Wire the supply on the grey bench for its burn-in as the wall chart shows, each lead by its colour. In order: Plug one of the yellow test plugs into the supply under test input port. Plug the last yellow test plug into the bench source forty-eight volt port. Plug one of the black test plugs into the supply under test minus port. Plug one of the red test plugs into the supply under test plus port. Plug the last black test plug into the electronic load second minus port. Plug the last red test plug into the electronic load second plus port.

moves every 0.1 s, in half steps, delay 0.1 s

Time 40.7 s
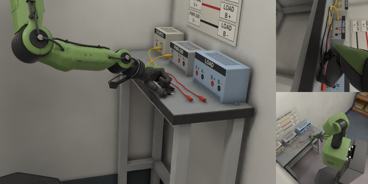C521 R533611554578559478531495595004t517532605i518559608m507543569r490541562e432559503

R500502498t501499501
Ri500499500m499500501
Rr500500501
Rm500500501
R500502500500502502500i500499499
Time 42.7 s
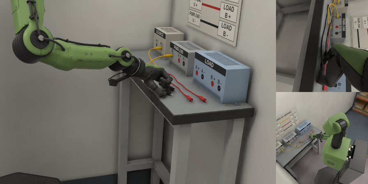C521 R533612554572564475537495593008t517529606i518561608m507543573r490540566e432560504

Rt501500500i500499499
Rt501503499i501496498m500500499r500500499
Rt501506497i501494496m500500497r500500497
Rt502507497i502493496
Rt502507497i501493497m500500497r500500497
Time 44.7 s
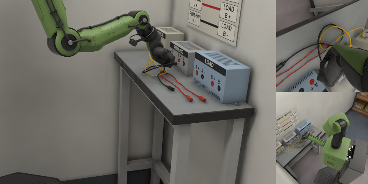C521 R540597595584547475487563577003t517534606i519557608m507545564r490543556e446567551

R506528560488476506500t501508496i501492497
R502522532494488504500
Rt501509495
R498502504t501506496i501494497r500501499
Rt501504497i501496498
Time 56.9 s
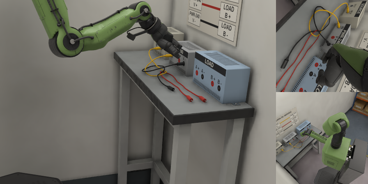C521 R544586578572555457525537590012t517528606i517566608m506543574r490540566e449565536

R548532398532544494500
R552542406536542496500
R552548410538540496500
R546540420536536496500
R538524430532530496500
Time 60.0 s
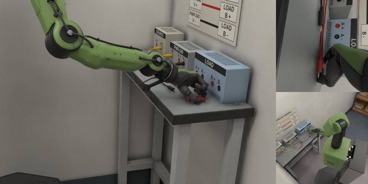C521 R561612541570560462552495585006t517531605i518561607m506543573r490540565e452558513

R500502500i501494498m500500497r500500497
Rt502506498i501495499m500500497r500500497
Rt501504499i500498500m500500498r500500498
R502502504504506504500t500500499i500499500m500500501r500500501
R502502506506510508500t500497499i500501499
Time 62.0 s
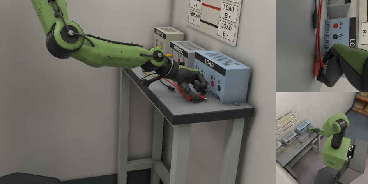C521 R560609543566563459555496584002t518533606i519557607m507543570r490540562e452558514

R462446560472480500500t500503498i500498499m500500497r500500497
R450440576466476500500m500500497
R446444588466474502500i500497499m500501498r500501498
R446456596466472506500t500503498i501496499m500501498
R450470602468472508500t500504498i501495498m500501498r500501498
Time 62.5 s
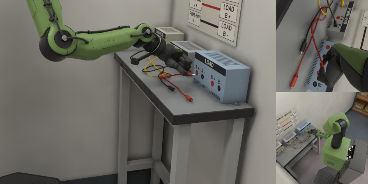C521 R548593564576551458534524591002t517534606i518558607m507544565r490541558e446563521

R456480608472470512500t500505497m500501498r500501498
R460490612474468514500t501506497i501494497
R466496614474464516500i501493497r500501499
R472510612476462516500m500500499
R480524612478460516500t501508496i501492496
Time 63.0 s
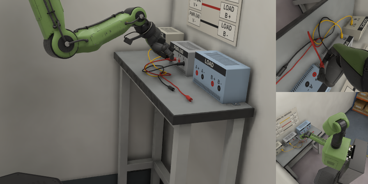C521 R539591591580551469504547588002t517534606i519557608m507545563r490543556e444568542

R486534610478458516500
R492536606480458512500
R500536588484466508500
R510534560490478504500
R512524532496490502500
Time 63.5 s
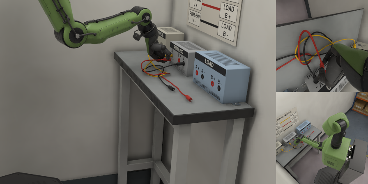C521 R537600618582555487471561574002t517534606i518557608m507545563r490543556e447564566

R504510514
Rt500507496i501493497
R498498502t500504498i501496499
R500498500500500500500m500500501r500500501
R504500502502498496500m500500502
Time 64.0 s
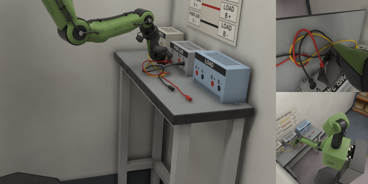C521 R538602620582556489468561572002t516534606i519557608m507545563r490543556e450562569

R512500506504494488500
R514500508504494484500r500500501
R514500506502496488500
R514502504500498494500
R512500504
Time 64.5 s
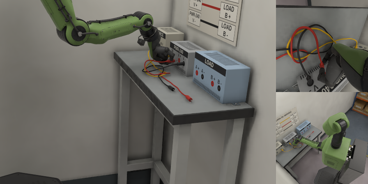C521 R542602622588548493472563572002t516534606i519557608m507545564r490543557e449562569

R510498504
R510498504
R508496504
R504494506
Ri500496498
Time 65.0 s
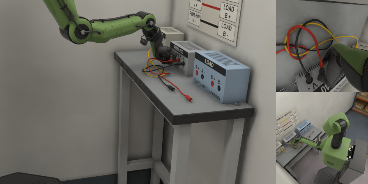C521 R544601623588548493472563572002t517534606i519557608m507545564r490543557e451561570

R502500502i500495497
Rt501505498i501494497m500500499r500500499
Rt501506497
Rt501507496i502493496
Rt501508496i501492496m500500499r500500499
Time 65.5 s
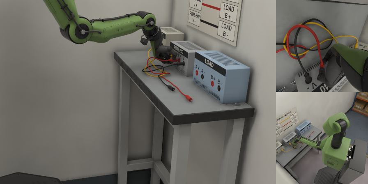C521 R544601623588548493472563572002t517534606i519557608m507545564r490543557e451561570

Rt501507497
Rt501511494i502489493
Rt502517490i504484489
R502500500502500498500i503484490
R502500502504500494500t502514493i501487492
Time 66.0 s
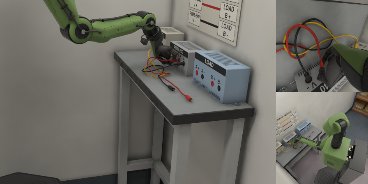C521 R544601623588547493472563572002t517534606i520557608m507545563r490543556e451561570

R506498504504500492500t502516491i503485490
R508498504t502518489i504483489
R510498504t502520487i504481487
R514498504t502521487
R514498504
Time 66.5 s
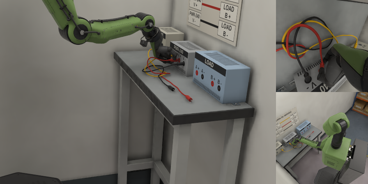C521 R545601624589544494474562574002t518534606i519557608m507545563r490543556e451562570

R512496504
R514496504
R518496506
R520496506
R520496506
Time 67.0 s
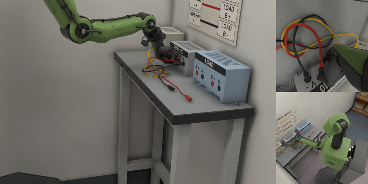C521 R546601624589544494474562574001t518535606i519557608m507545563r490543556e452561570

R520498506
R520498506
R518498504
hold
hold
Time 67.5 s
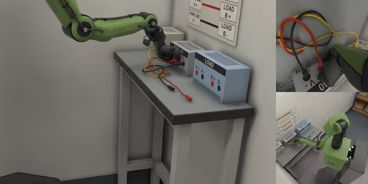C521 R548600625589544494474563574001t518535605i519557608m507545563r490543556e454560571

R512500500
Rt502518489
R506500500500500500500t501509496i502490495
R500500500t500499500i500499500
R498500500t500498500i500501500
Rt500497500i499503500
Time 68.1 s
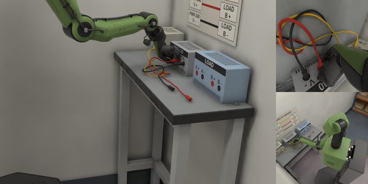C521 R548600625589544494474562574001t518535606i519557608m507545563r490543556e453560571

R496500500t500495501i499505500
Rt500494501i499508500m500499503r500499503
R496502500500502504500i499506500m500499506r500498506
R492502496502508508500t500498500r500497507
R486502492506512512500m500500506r500499506
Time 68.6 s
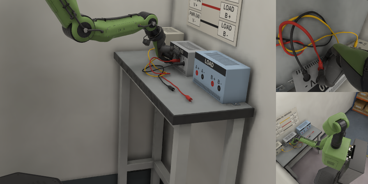C521 R547601625588546493474562574012t517528606i518565608m507544567r490541560e453560571

R484504490506514514500m500500506r500500504
R488504492504510510500
Rr500500502
hold
hold
R502498500498500502500t500505500i500495500
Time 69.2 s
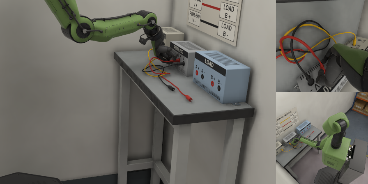C521 R544602623584553487475557578012t518528606i518566608m507544574r490540566e452560571

R504498500
Ri500495500
R500500500t500502500i501495500
Ri501495500
Rt500502500i501495500
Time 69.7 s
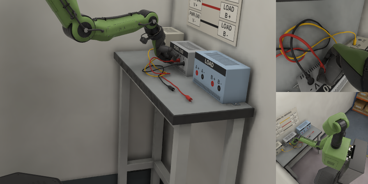C521 R545601623583554487475558578004t518533606i518560608m507544574r490540566e453560571

Rt500503500i500500499
Rt500499500i500498499
Rt501507496i502491495m500500499r500500498
Rt502514491i503483490m500500497r500500497
R500498500500502502500t503520488i504479486
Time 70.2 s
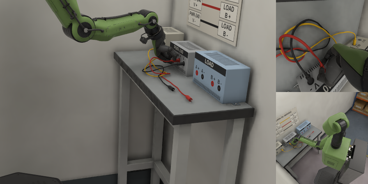C521 R545601623583554487475558578001t518534606i519558608m507544573r490540565e453560571

R502498500500504504500m500500497r500500497
R504498502t503520487i504479485m500500497r500500497
R508496502m500500497
R510496502m500500497r500500497
R512496504
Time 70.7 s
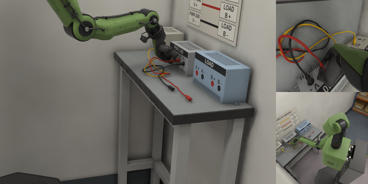C521 R544601623582556486475557578001t518535606i518558608m507544568r490540560e455559572

R516494502m500500497r500501497
R518494502
R518494504t501520487m500500497r500501498
R520494504
hold
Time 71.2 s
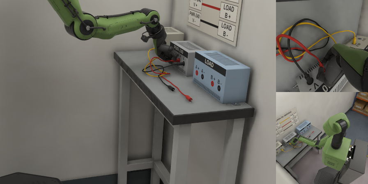C521 R545601623582556485475557578001t520535606i518558608m507544564r490542557e456558572

Rm500501499r500501499
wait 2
R512498500
R506500498
R502500496
R498502494
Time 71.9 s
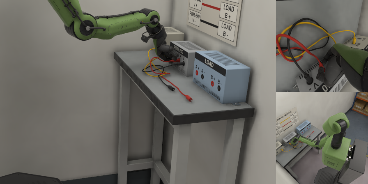C521 R545601623582555486475557578001t520535606i518557608m507545563r490543556e455559572

R496502496
hold
hold
Rt501511494i503488493
Rt501500500i500499500
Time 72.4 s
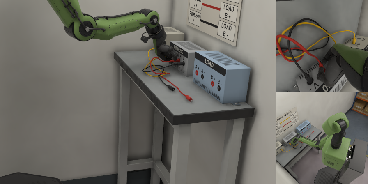C521 R545601623582555486475557578001t519535606i518557609m507545563r490543556e454559572

Rt500498500i498501500
R498504496500500500500t501496500i495503499
Rt500495501i498504499
Rt500493501i499508499m500499503r500499502
Rt499496500i499508499m500499507r500499505
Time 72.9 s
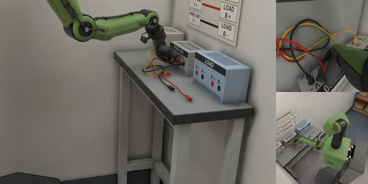C521 R545602623582555486475557578007t519531607i518561608m507545563r490542556e454559571

Ri499504499m500498507r500498506
Rm500500506r500498506
Rt499500500i500499500m499500505r500499505
R494488506
R486468512502500502500
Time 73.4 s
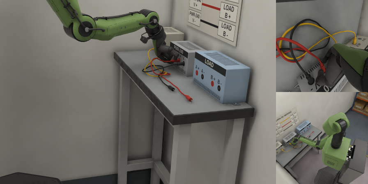C521 R545601623582555486475557578012t518527607i517566607m506543573r490540564e454559571

R468446510508504506500m500500501r500500501
R448430502516514508500
R436432488522524512500
R434448476528536518500
R436470472532544522500
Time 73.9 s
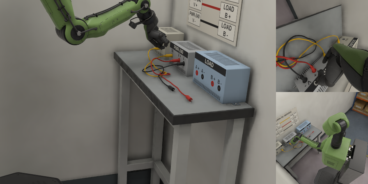C521 R533586623576563484482544588012t517528607i517566608m506543574r490540566e447562571

R442490474532546524500
R448502474532548524500
R454508476530548524500
R458514478530548526500
R462520482528548526500
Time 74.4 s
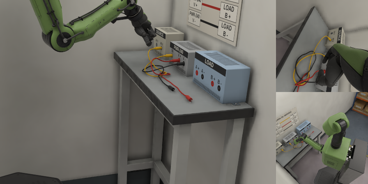C521 R517586616551583478516515597012t517528607i517566608m506543574r490540566e437567566

R466520484526542522500
R472514488522536518500
R480508492516526514500
R490502496
hold
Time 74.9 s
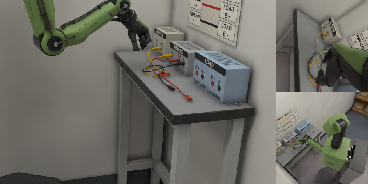C521 R509590613529594483545502589012t517528607i517566608m506543574r490540566e431570561

R500500500500500500500
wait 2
B497500497
B489500487
B478501474
B467501460
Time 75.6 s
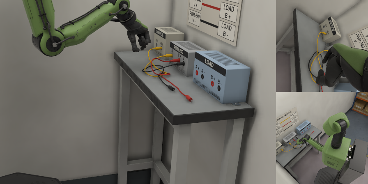C521 R508590610529594483547502588012t517528607i517566608m506543574r490540566e429570559

R494496494 B456502450
R496498496 B447503440
B441504432
R498498498 B437504428
B434504426
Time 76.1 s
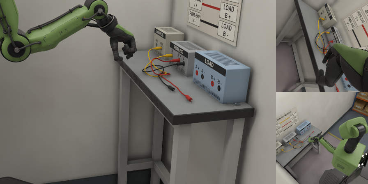C521 R489590567524594477565502576012t517528607i517566608m506543574r490540566e396570533

B434505425
B437504427
R500500500500500500500 B441504434
B447503441
B455503450
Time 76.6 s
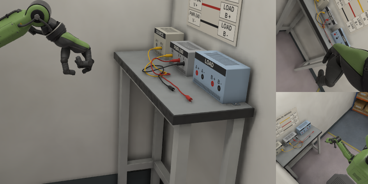C521 R456590527518594472582502557012t517528607i517566608m506543574r490540566e363570517

R504500502 B466502462
B477501475
B489501489
R507504503 B500501494
B511501491
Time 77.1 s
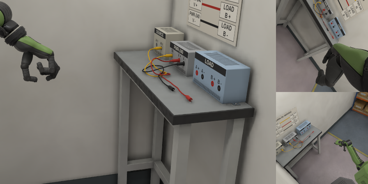C521 R436589510514594470588501547012t517528607i517566608m506543574r490540566e342570512

B521500481
B530500471
R502502496 B538499463
B545499457
B552498452
